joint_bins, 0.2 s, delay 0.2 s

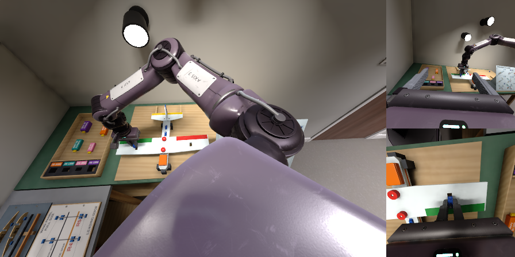R joints 94 20 -123 77 -60 11 -161, 543 -129 121, 0 0 -100, 77 64 0, 11. L joints -33 66 44 93 -60 61 -136, 449 398 402, 48 -88 -7, -87 -48 10, 110. Torso joints 828. Base. Head -53 55. Camera 99 -55 729, 34 -46 -82, -80 -60 0

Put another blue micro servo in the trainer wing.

127 127 128 127 128 128 128 0 128 128 128 128 128 128 128 255 128 128 128 128 128 128
